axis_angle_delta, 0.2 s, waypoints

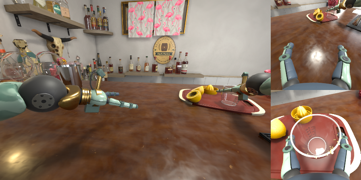R 616 -353 61, 85 -22 -48, -25 -97 0, 83, tips 0 -50 97, 0 49 97. L 391 80 107, 65 -69 -33, -73 -68 0, 83, tips 0 50 96, 0 -49 97. Camera 123 13 236, 93 12 -35, 13 -99 0

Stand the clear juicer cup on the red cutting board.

right position: -1.4 0.3 2.2; thumb: 0.0 0.0 0.0; index: 0.0 0.0 0.0
left position: 0.0 0.0 0.0; rotation: 0.91 -0.42 0.04 0.1; thumb: 0.0 0.0 0.0; index: 0.0 0.0 0.0
